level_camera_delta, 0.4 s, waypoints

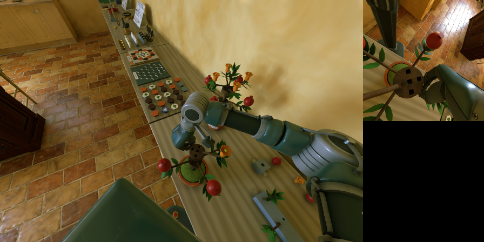R 34 500 257, 39 90 20, -85 43 -30, 3, tips 15 37 124, 23 55 125, 6 55 125, -10 43 56, -22 42 51. Base. Camera 1595, 0 79 61, 100 0 0

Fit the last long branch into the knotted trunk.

R499512500500500500498t503514495i499492497m500494497r500500500l500500500 B500500500
